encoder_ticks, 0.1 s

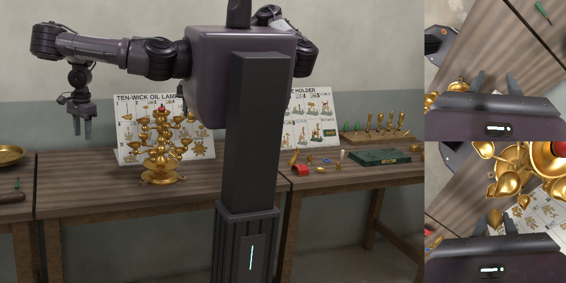R joints 109 9 -114 97 -68 15 -147, 447 4 1017, 0 0 -100, 59 81 0, 35. L joints 114 73 -129 101 -73 4 60, 432 416 973, 0 0 -100, 83 56 0, 48. Torso joints 811. Base. Camera -1130 516 1536, 87 -34 -35, -34 -94 6
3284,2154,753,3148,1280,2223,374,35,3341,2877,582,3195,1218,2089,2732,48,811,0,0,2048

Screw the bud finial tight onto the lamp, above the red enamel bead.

3359,2076,782,3108,1266,2317,384,23,3341,2877,582,3196,1218,2089,2732,48,811,0,0,2048
